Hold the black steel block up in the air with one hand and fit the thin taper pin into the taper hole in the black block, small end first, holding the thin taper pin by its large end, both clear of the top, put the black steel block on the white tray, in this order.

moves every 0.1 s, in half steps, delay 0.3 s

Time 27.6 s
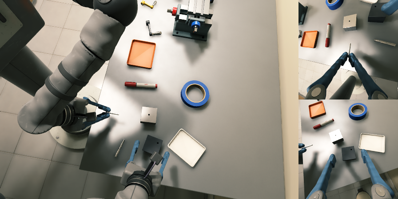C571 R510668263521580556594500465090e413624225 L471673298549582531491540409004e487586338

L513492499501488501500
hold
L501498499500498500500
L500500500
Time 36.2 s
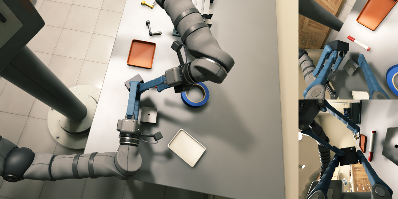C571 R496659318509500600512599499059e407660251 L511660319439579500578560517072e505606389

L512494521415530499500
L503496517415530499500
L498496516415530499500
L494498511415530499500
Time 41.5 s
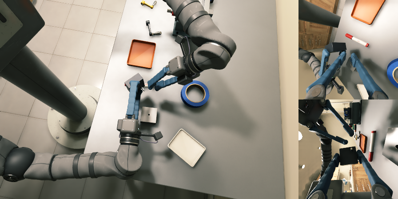C571 R496659318509500600512599499059e407660251 L507661317439579502577559525016e505606388

L483512497513496499484
hold
hold
hold
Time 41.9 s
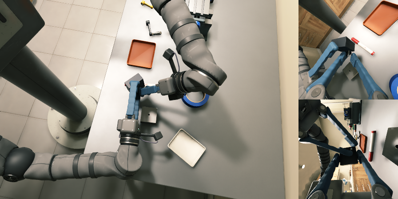C571 R496659318509500600512599499059e407660251 L502663314438577515574551543016e504606379

hold
hold
hold
L500498497
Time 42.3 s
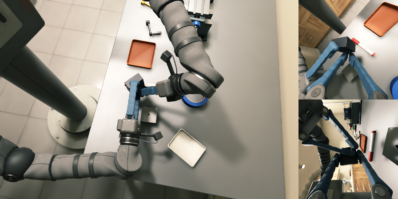C571 R496659318509500600512599499059e407660251 L501664314439577516575550544004e504606379

hold
L501498496
L500498497
hold
hold
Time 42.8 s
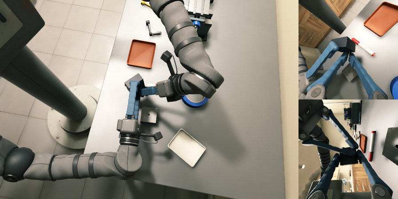C571 R496659317509500600512599499059e406660251 L501664314439577516574550544004e504606378

L499498499500500500510
hold
hold
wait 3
L507492499
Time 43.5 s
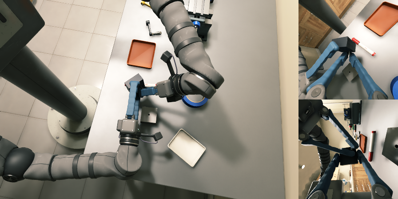C571 R496659318509500600512599499059e407660251 L501663314439577516574550544016e504606378

L521476496
L537456492
L550438488
R501498499500502500500 L559428498500500500534
R506498494497504500500 L563426516
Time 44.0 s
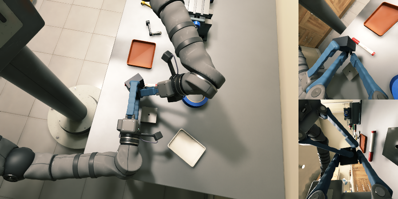C571 R496659318509500600512599499059e407660251 L503661313438577516574551544016e504603376

R513500487490508501500 L557434542
R523500481480514503500 L547450563
R534504469469522502500 L534468567
R546506458460528502500 L523482558
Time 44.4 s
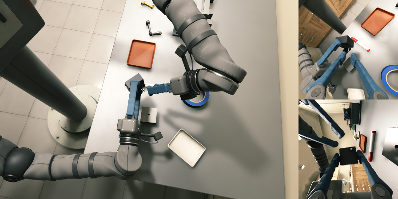C571 R496659317510501599512599497059e406660251 L513650314438577515574551544032e503592371

R554506450455534502500e493480462 L514490537
R560504444450536504500e499472462 L504496518
R559504443448538503500
R560504441446538502500
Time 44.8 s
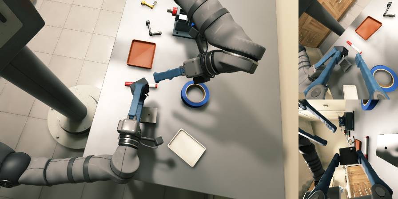C571 R502660312522520595509597478059e405657245 L519645324438577515574551544050e504588377

R559504440446538502500 L500500500
R560502439446538502500
R560502439446538502500
R560502439446538502500
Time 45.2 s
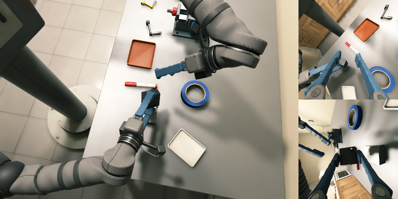C571 R512662303540548578498585448059e406651239 L519644325438577515574551544050e504588378

R557502439446540502500
R557500439446540502500
R557500439446538502500e555422508
R557500439446538502500e562406512
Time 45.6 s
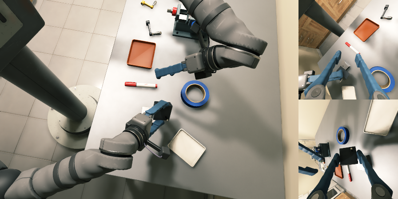C571 R523664291553572544480562424059e413641235 L519644325438577516574551544050e504588377

R557506439446538502500e568394521
R556510437446538502500e569390536
R553518440448536503500e569398553
R548524443452534502500e564412569
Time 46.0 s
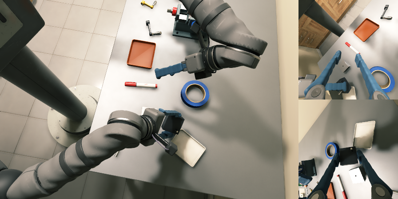C571 R531665282557581513463539416059e422627237 L519644325438577516574551544050e504588377

R540528450458530502500e555432574
R532526458465524501500e546450573
R523520469475518500500e533466563
R516512479483512500500e522476546
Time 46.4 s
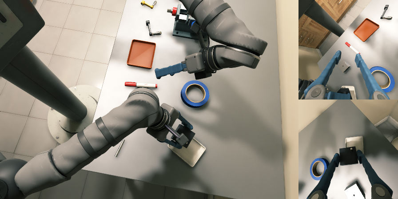C571 R539669273554581477445514418059e433612247 L519644325438577516574551544050e504588377

R507506487489506500500e514486528
Re507490516
hold
R500496500500500500500
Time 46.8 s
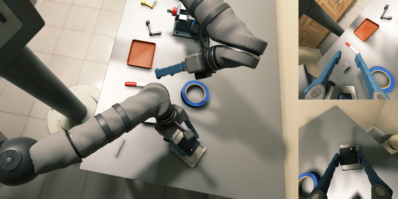C571 R543673268551577461437502423059e438608255 L519644325438577516574551544050e504588377

hold
hold
R499504501501498501500
R499512501504496504500e500498500
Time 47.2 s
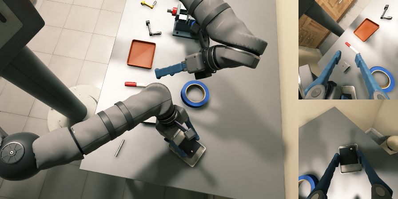C571 R544673267550576459436500423059e438608256 L519644325438577516574551544050e504588377

R499520501507496504500e500498500
R500522503506496503500e501496501
R499520504e501498501
R499516501501498501500e501496504
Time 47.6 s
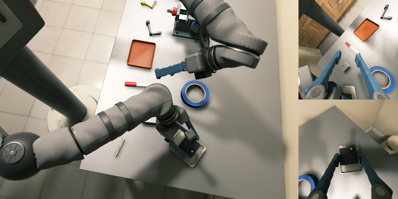C571 R544675267549578461437501422059e438608256 L519644325438577516574551544050e504588377

R499510501e501494504
R500508500501500501515e503490503
R500504500e503488503
R500504500500500500500e503488503
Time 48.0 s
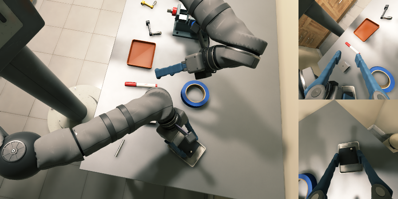C571 R544679268549579463438502421059e439608256 L519644325438577516574551544050e504588377

Re501490501
hold
R497502500
hold
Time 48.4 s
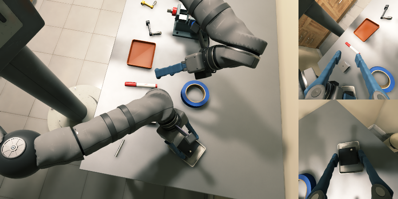C571 R544679267549579464438502421074e439606257 L519644325438577516574551544050e504588377

hold
hold
R496490501
R491474506500500500504
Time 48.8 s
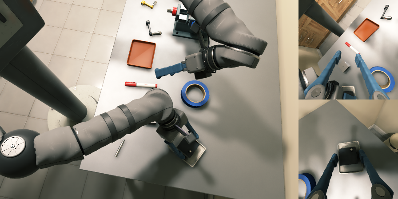C571 R544679268549579464439502421074e439606257 L519644325438577516574551544050e504588377

R483450511
R477432517
R471414522
R467402524
R464396526
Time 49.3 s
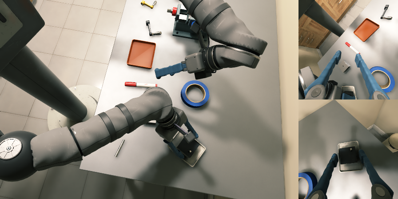C571 R542675269549579464439502421074e438601254 L519644325438577516574551544050e504588377

R464398526
R470418521
R479442515
R489468508
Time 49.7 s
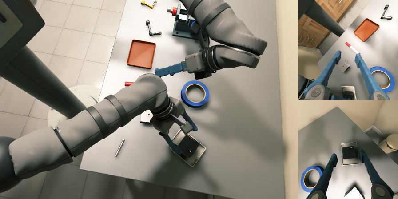C571 R536657273550579464439502421078e437589250 L519644325438577515574551544050e504588377

hold
hold
hold
hold
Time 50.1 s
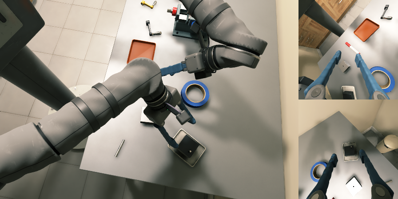C571 R533649275549579464439502421078e436583250 L519644325438577516574551544050e504588377

hold
hold
hold
hold
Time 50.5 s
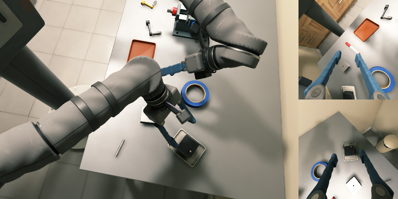C571 R533649275549579464439502421078e436583250 L519644325438577516574551544050e504588377

hold
hold
hold
hold
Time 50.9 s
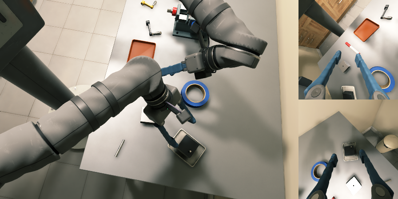C571 R533649275549579464439502421078e436583250 L519644325438577516574551544050e504588377

done
